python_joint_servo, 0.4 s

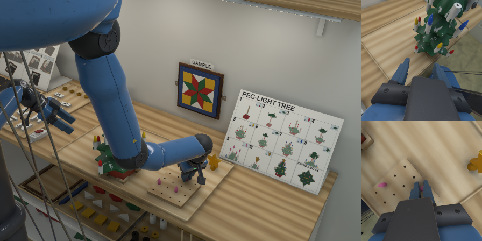R joints 24 8 68 24 -70 -80, 492 -303 38, 26 30 -92, 76 -65 0, 12. L joints 15 -16 113 44 -84 -74, 407 141 198, 36 -62 -70, -86 -50 0, 62. Torso joints 845. Base. Camera -604 -678 989, 80 30 -52, 37 -93 4
right.servo_j([0.414, 0.138, 1.189, 0.421, -1.228, -1.398])
right.gripper.move(0.012)
left.servo_j([0.253, -0.283, 1.979, 0.769, -1.462, -1.288])
left.gripper.move(0.062)
torso.move(0.845)
base.move(0.000, 0.000, 0.000)

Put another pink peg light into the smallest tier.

right.servo_j([0.414, 0.127, 1.241, 0.416, -1.264, -1.381])
right.gripper.move(0.000)
